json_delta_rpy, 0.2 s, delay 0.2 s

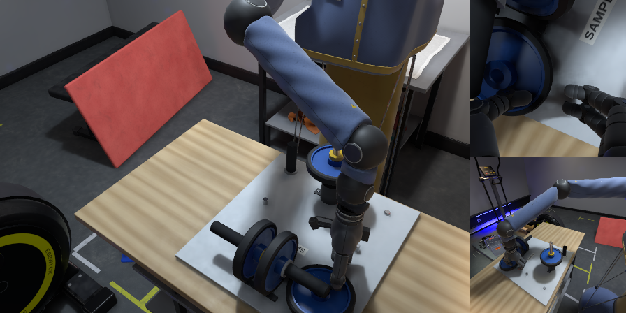R 826 304 44, 11 2 -99, -96 -26 -11, 48, tips 0 -36 158, 15 34 160, -15 35 160. Camera 1461 477 947, -62 -45 -64, -56 83 -5

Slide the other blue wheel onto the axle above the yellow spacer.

{"arm": {"position": {"x": -8.9, "y": 5.2, "z": -0.9}}}
